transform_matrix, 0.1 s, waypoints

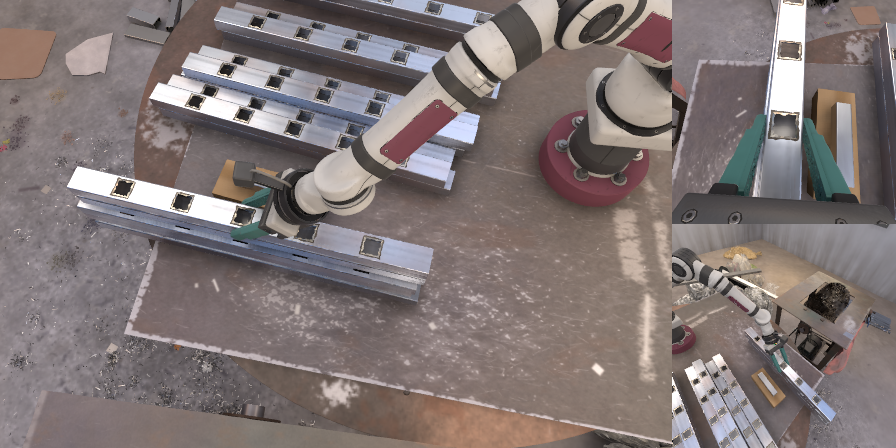R 226 -556 123, -9 -64 -76, -99 13 0, 40. Camera 513 -358 815, -39 -8 -92, -13 99 -3
matrix: -0.095 -0.992 -0.086 0.226 -0.757 0.128 -0.640 -0.556 0.646 0.005 -0.763 0.123; gripper: 0.040

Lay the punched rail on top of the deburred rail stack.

matrix: -0.092 -0.992 -0.081 0.226 -0.762 0.123 -0.636 -0.556 0.641 0.003 -0.768 0.120; gripper: 0.030
